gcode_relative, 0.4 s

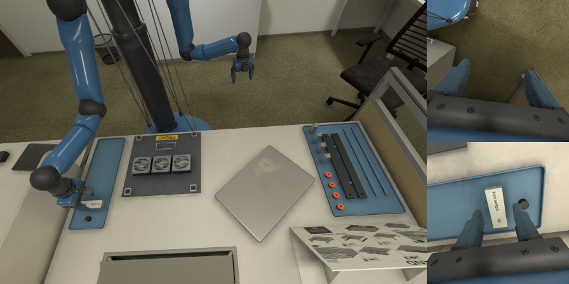R 466 -559 819, 0 1 -100, 82 -57 -1, 50. L 334 383 823, 2 1 -100, 39 92 2, 90. Base. Camera 1011 -295 1598, -47 31 -83, 61 79 -6

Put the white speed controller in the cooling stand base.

T1 G91 G1 X-5.6 Y-4.3 Z-2.2 A-0.6 B-0.4 C-0.5 S49.7
